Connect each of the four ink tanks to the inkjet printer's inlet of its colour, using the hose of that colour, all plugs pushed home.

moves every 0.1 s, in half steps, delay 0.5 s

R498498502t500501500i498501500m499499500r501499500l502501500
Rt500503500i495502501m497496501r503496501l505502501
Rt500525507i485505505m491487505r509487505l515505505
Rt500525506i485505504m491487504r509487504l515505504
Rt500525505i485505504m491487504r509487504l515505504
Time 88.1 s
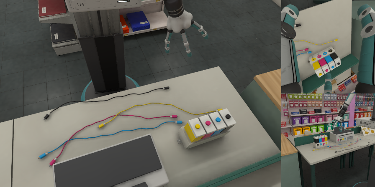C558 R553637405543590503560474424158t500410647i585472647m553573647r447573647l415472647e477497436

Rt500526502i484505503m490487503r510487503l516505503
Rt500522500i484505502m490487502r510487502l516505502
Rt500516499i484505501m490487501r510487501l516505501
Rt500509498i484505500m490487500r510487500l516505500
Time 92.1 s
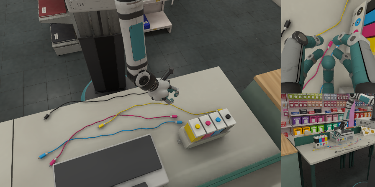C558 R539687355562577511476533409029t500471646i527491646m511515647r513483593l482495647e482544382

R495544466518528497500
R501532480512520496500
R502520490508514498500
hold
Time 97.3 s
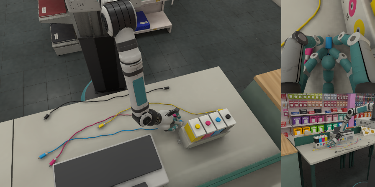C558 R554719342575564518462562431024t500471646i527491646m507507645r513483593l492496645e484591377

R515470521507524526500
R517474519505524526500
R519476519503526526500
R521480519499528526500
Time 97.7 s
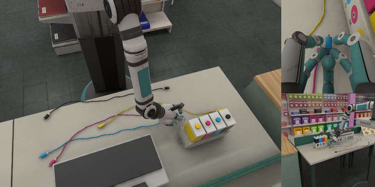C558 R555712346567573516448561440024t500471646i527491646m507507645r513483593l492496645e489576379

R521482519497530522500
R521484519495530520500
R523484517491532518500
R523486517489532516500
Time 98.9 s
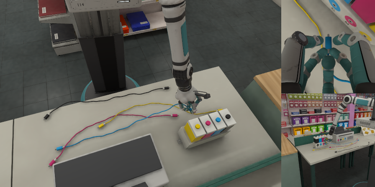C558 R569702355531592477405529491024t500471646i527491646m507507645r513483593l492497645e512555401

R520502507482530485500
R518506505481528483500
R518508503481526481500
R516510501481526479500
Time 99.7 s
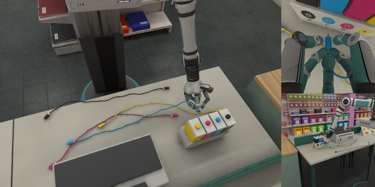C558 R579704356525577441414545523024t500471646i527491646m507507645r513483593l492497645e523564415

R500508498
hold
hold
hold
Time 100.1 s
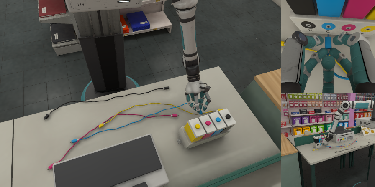C558 R582707355525566429425559530024t500471646i527491646m507507645r513483593l492497645e526573418

R500498494
R504498488502502500500
R504498486504502500500
R504498486504502500500
R502500488502502500500
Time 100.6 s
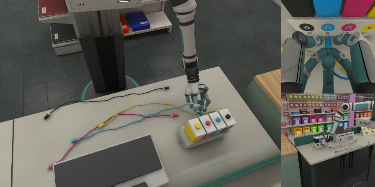C558 R582708354525564428428562531024t500471646i527491646m507507645r513483593l492497645e526575419

R500502490500502500500
R498504494
R500500494
R502496494
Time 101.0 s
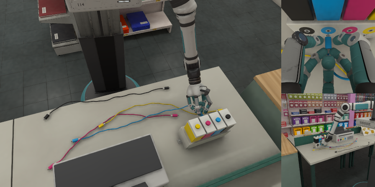C558 R584708351524566429428561533024t500471646i527491646m507507645r513483593l492497645e526576417

R502494492500498500500
R502492490
R502492486
R502492488
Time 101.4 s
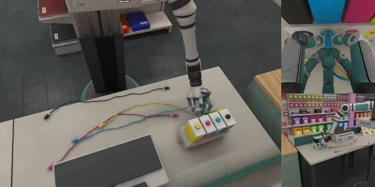C558 R584709349523566429428561534024t500471646i527491646m507508645r513483593l492497645e525578416

hold
hold
hold
R504494486
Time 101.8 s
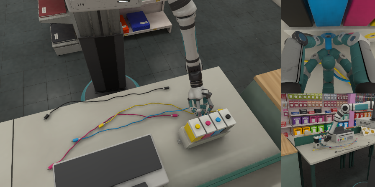C558 R585709348523567429428560533025t500471646i527491646m506510645r513483593l491499645e525578416

R505492480
R507490474m496491495l509501495
R507488470
R507488472
R509488468
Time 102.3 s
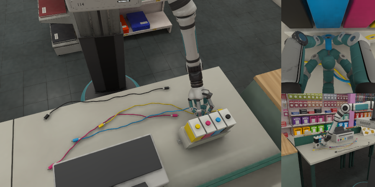C558 R585709348523567429428560533025t500471646i527491646m506510645r513483593l491500645e525578415

R509488468t500499501i500499501
R509490470496500498500i501497502
Rt500496502i502495503
Rt500494502i504492503
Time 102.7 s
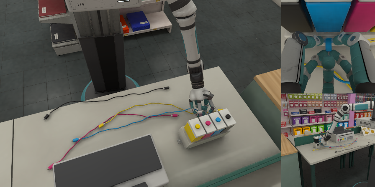C558 R586708346523567430427560533025t500473646i527492646m503513645r513483593l488502645e524578414

R507492474t500492502i506490503
R502498488
R498504504
R496506510
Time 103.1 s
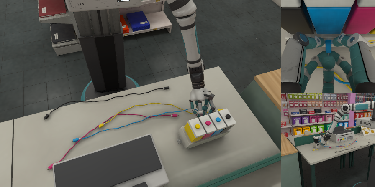C558 R586707345523567430427560533025t500475645i525494646m501515646r513483593l487504645e524578414

R496506510t500504500i500503498m497491495l510502495
R496502508t500504499i500508497m495494495l508505495
R494498508i499508497m493496496l506506496
Ri499502500l505506496
Ri499498501m493496496
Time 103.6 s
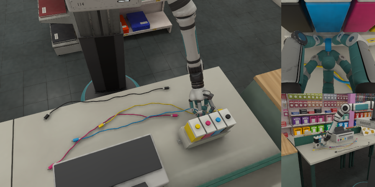C558 R585708347523567429427560533027t500468647i528488648m505510645r513483593l490500645e525579415

hold
hold
Ri500499500m504505500l494498500
hold
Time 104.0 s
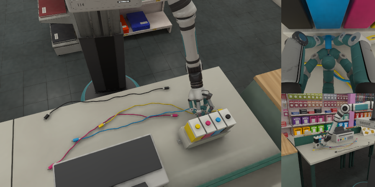C558 R585709347523566429428561533024t500472646i528494645m507508645r513483593l491498645e525579415

R498498506m504505500l494498500
Rm504506500l494498500
Rm502503501l495498501
hold
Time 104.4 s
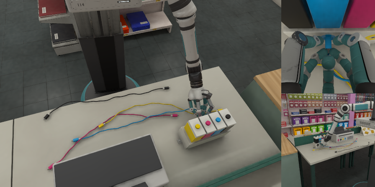C558 R585709348523566429428561533024t500472646i527492647m507508645r513483593l491498645e525579416

Rm499500502l499499502
hold
hold
hold
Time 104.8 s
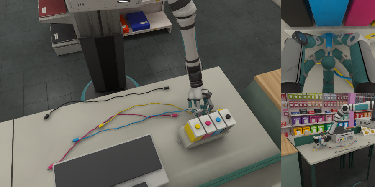C558 R585709348523566429428561533029t500472646i527491646m512515645r513483593l484495645e525579416

R488484512
R475472519500498500500
R457466523500486500500
R439470520500474500500
R425476516500468500500
R422484511500466500500
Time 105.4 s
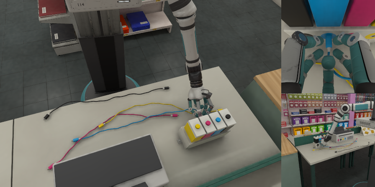C558 R584708349523566429428561533029t500472646i527491646m511515647r513483593l482495647e525577416

R422490507498464500500
R424494505498462500500
R424498503500462498500
R424500503500464498500
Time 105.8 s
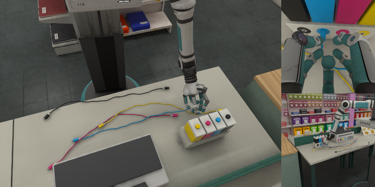C558 R575703353532566432424561523029t500472646i527491646m511515647r513483593l482495647e522564412

R426502502500464500500
R430504500500462500500
R432506498500462500500
R434508498500464498500
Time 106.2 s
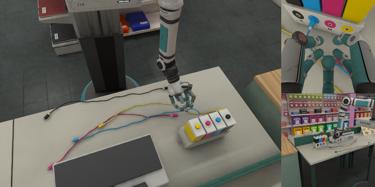C558 R559701354549566443421561502029t500472646i527491646m511515647r513483593l483495647e512559400

R438508498500464498500
R444510498500462500500
R452512496500464500500
R464514497500468500500
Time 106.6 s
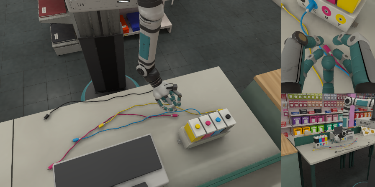C558 R544702355563566458423561481029t500472646i527491646m511515647r513483593l483495647e497560386

R480512497500474500500
R492510498500482500500
R498506500500490500500
hold
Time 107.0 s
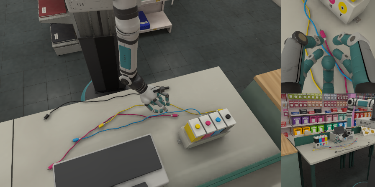C558 R532705355572565476431561461029t500472646i527491646m511515647r513483593l483495647e482563376

hold
hold
R510502498
R526510495
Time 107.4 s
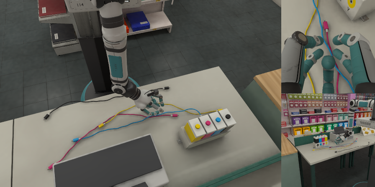C558 R529707354575565488439561450029t500472646i527491646m511515647r513483593l483495647e477566374

R544518493500502500500
R556524492500504500500
R562528490500506500500
R558528490
R542524493
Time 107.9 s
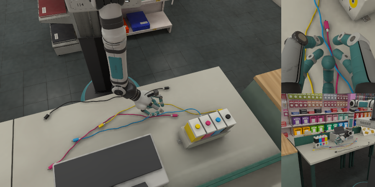C558 R530708353575565489439561449029t500472646i527491646m511515647r513483593l483495647e479567374

R526520495
R510512494
R500504492
R496502494
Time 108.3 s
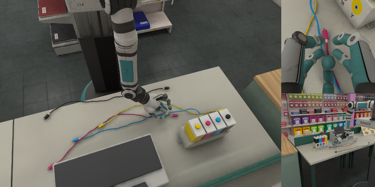C558 R543714351574566487438561451029t500472646i527491646m511515647r513483593l483495647e487574378

R498504500
R500504508
R500504514
R500504512
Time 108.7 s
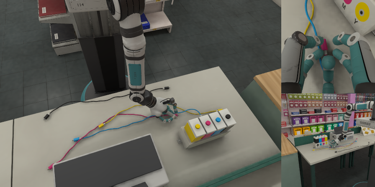C558 R548718350574565487438561451029t500472646i527491646m511515647r513483593l483494647e489578379

R500504508
R498504504
hold
Rm499502500
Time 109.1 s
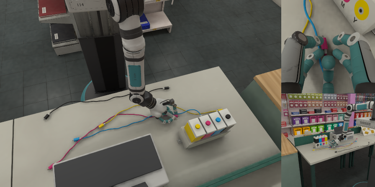C558 R548719350574565487438561451029t500472646i527491646m511515647r513483593l484494646e490579379

R498502504500502500500m498503500
Rm497504500
Rm497505501
Rm493498500l506504500
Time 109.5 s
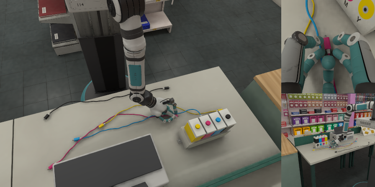C558 R548720351575565487438561451029t500472646i527491646m511514646r513483593l487494645e490580379

R498502502m493497499
Rm493498499
Rm496500500l502503501
R498500502l504505499
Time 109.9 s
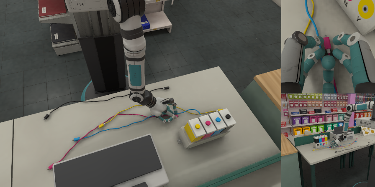C558 R548720351575565486437561452029t500472646i527491646m511514646r513483593l488494645e490580379

Rm497501500l505507498
Rl504508499
Rl502509499
Rl500509499
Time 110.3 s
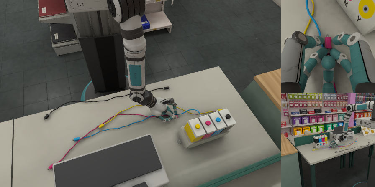C558 R548720351575565486437561452025t500472646i527491646m507510646r513483593l493496645e490580379

Rl497508499
Rl495508499
Rl492507500
Rl491506500
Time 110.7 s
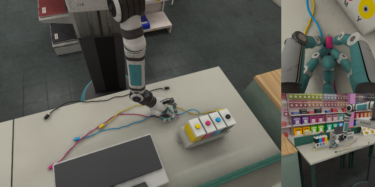C558 R548720351575565486437561452026t500472646i527491646m507511646r513483593l495498647e490580379

Rl492506501
Rl492506502
Rl496507502
Rm495493498l508506495
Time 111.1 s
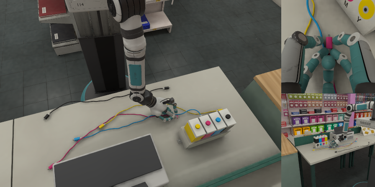C558 R549720351575565486438561452025t500472646i527491646m506511646r513483593l493498646e490580379

Rm493488491l512506491
Rm492489491
Rm492492492l509507493
Rl507508494
hold
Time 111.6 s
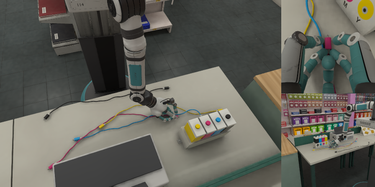C558 R549720351575565486438562452025t500472646i527491646m505511646r513483593l492498646e490580379

hold
hold
hold
hold
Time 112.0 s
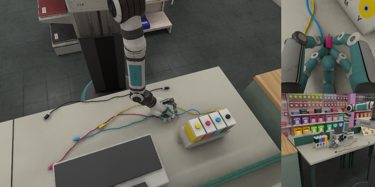C558 R548720351574565486437561452024t500472646i527491646m506508645r513483593l494496644e490580379

R500478502
R504458504500506500500
R512444504500518500500
R518444509500530500500
R524452511500536500500
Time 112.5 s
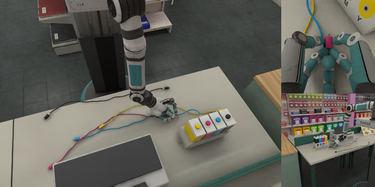C558 R548720351574565486437561452024t500472646i527491646m506508645r513483593l494496644e490580379

R528462511500538500500
R528470509500538500500
R528476509500538500500
R528480507498540500500
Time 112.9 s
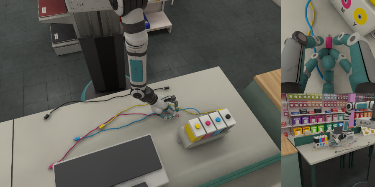C558 R550712351573565480433561458024t500472646i527491646m505509645r513483593l494497644e494569382

R530484505498540500500
R530490503498540500500
R530494501500540500500
R528500501500540500500
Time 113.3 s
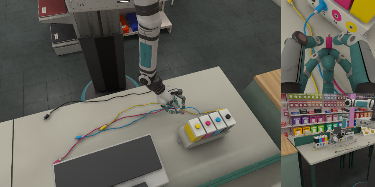C558 R556704353564566461424561478024t500472646i527491647m505509645r513483593l494497644e505562392

R530504499498538500500
R528512495500538500500
R524516491500536500500
R516520491500528500500
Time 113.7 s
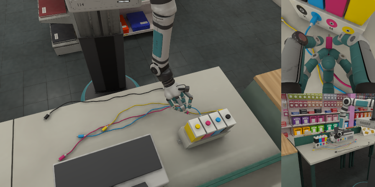C558 R562702353550565443421561501024t500472646i527491647m505509645r513483593l494497644e515561403

R508520490500520500500
R502512492
hold
hold
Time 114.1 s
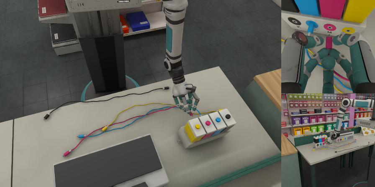C558 R568704351533566432424561523024t500472646i527491647m505509645r513483593l494498644e522567411

hold
R504498494
R508498486498498500500
R505500484498496500500
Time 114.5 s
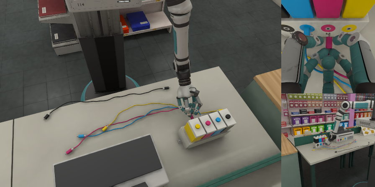C558 R570708349524566429427561532024t500472646i527491647m505509645r513483593l494498644e523571412

R500502488
R500502492500498498500
R502500494
R500498494
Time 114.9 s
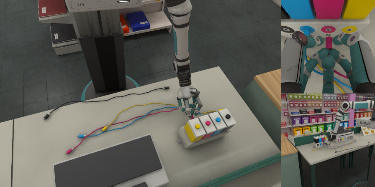C558 R572708348525565428427561531024t500472646i527491647m505509645r513483593l494498644e523572412

R500496492500502500500
R502494488
R505492484500502500500
R505490478
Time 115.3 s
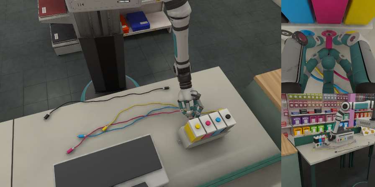C558 R572709345526565429427562529024t500472646i527491647m505509645r513483593l493498644e522574410

R505488476l511503493
R507488474m496487492
R509488470l514499492
R511486468m496486493l513501493
